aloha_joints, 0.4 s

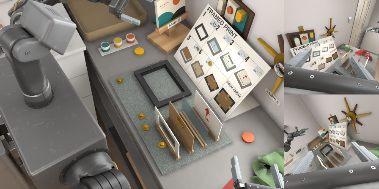R joints -23 75 24 119 -24 29 -92, 473 -364 338, 55 82 -14, 77 -57 -28, 110. L joints 27 64 -7 113 -44 18 -118, 553 317 372, 56 -81 -16, -82 -53 -19, 110. Torso joints 754. Base. Camera 8 -521 1165, 33 51 -80, 84 -54 0
[0.468, 1.116, -0.114, 1.972, -0.768, 0.316, -2.060, 1.00, -0.399, 1.306, 0.421, 2.081, -0.415, 0.505, -1.613, 1.00, 0.754, 0.000, 0.000, 0.000]

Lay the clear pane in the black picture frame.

[0.466, 1.117, -0.114, 1.971, -0.768, 0.317, -2.060, 1.00, -0.384, 1.316, 0.393, 2.074, -0.401, 0.505, -1.612, 1.00, 0.754, 0.015, 0.000, -0.021]
